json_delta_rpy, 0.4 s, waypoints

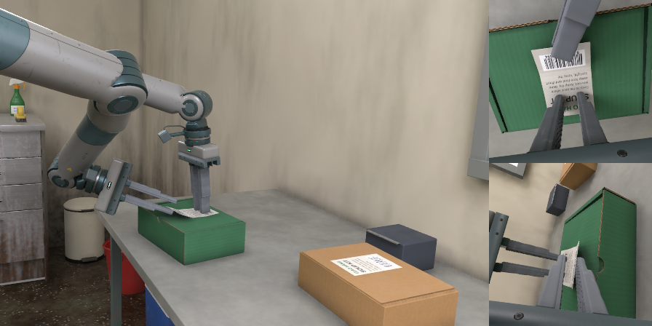R 668 12 103, 80 -50 -32, -37 0 -93, 17. L 755 4 90, 10 0 -99, 4 100 0, 22. Base. Camera 100 -1003 434, 61 77 -19, 79 -61 4

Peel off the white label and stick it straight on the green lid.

{"right": {"position": {"x": -6.1, "y": -0.2, "z": -0.1}, "rotation": {"roll": -0.1, "pitch": 0.1, "yaw": 0.0}}, "left": {"position": {"x": 0.1, "y": 0.2, "z": -1.8}, "rotation": {"roll": 0.1, "pitch": -0.1, "yaw": 0.0}}, "base": {"forward": 0.2, "left": 0.1, "turn_left": 0.0}}
